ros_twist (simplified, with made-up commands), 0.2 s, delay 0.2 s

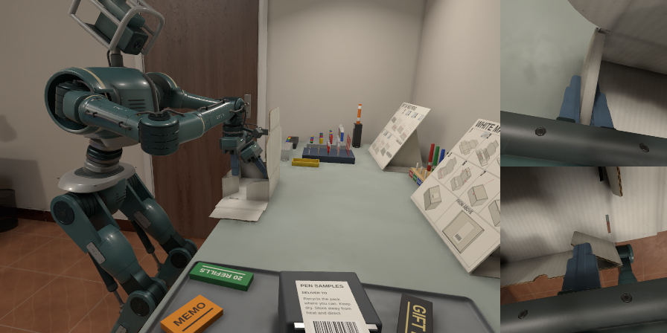R 442 -27 880, 3 3 -100, -1 -100 -3, 0. L 515 155 829, 60 1 -80, -1 -100 -2, 9. Base. Camera 699 -957 1165, -21 94 -27, 98 22 1

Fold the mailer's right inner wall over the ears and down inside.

right_twist: {linear: {x: -0.088, y: -0.169, z: -0.007}, angular: {x: 0.66, y: -0.30, z: -0.08}}
right_gripper: {position: 0.000}
left_twist: {linear: {x: 0.000, y: 0.000, z: 0.000}, angular: {x: 0.00, y: 0.00, z: 0.00}}
left_gripper: {position: 0.000}
cmd_vel: {linear: {x: 0.000, y: 0.000}, angular: {z: 0.00}}
